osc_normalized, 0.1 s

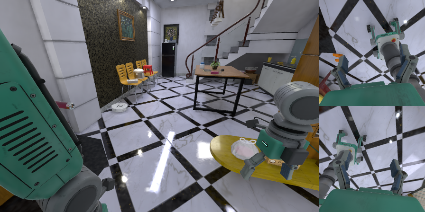R 380 -290 937, 0 0 -100, 0 -100 0, 95. L 269 141 833, 0 0 -100, 0 -100 0, 116. Base. Head 0 24. Camera 134 -3 1256, 91 0 -41, 0 -100 0

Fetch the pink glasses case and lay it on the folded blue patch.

[0.000, 0.000, 0.000, 0.000, 0.000, 0.000, -0.64, 0.000, 0.000, 0.000, 0.000, 0.000, 0.000, -1.00, 0.192, 0.017, 0.000, 0.000, 0.000]
